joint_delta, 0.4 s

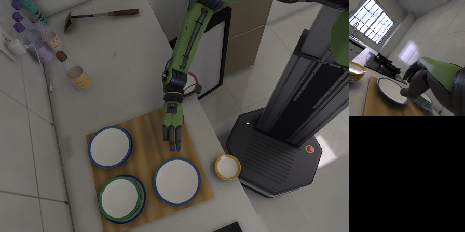R joints -32 50 92 31 41, 395 -343 501, 63 29 -72, 65 30 70, 23, tips 15 27 125, 23 65 125, 6 66 125, -10 41 66. Torso joints 791. Base. Camera 570 -157 1254, -31 -29 -90, -48 87 -11

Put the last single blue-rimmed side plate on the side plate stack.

R508468499487479498t500502500i500499500m500500500r500500500 B500500500
